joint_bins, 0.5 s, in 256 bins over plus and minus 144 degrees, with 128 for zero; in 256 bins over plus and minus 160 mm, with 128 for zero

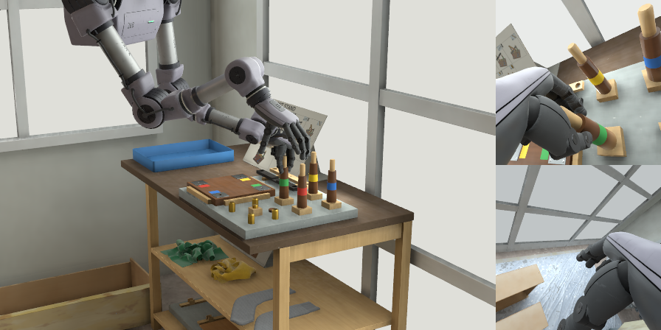R joints 22 -10 96 -10 -81 -1, 586 -210 1235, 0 0 -100, 100 0 0, 96, tips 15 -12 123, 26 105 124, 5 106 125, -16 106 122, -40 102 103. L joints -5 8 78 -30 -67 86, 381 433 999, 0 0 -100, -26 -96 0, 20, tips 15 -29 124, 22 -64 125, 5 -64 125, -12 -41 58, -27 -38 53. Torso joints 791. Base. Camera 1164 -1990 1716, -34 90 -27, 94 35 0

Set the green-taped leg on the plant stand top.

128 128 128 128 128 128 255 128 128 128 128 128 128 128 128 128 128 128 128 128 128 128 131 131 132 135 102 152 15 128 128 128 128 128 128 128 128 128 128 128 128 128 128 128 128 128 128 128
